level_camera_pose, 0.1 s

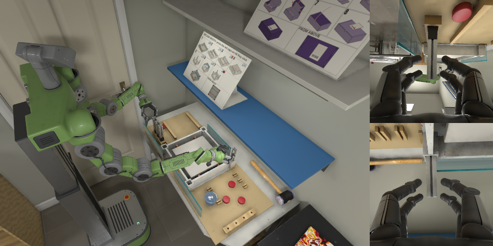R 263 1071 824, 75 50 44, -51 0 86, 37, tips 18 -26 146, 18 27 146, -18 27 146, -18 -27 147. L -243 1092 1175, 45 50 -74, 86 0 52, 39, tips 18 28 146, 18 -27 146, -18 -28 147, -18 28 147. Base. Camera 1240, 0 70 71, 100 0 0
R566768456575550544449500586037t500500500i500500500m500500500r500500500 L439773544545550426586500552039t500500500i500500500m500500500r500500500 B500500500

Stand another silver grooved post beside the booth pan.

Rt500499500m500499500 L439773544545550426586500552040i500499500r500501500
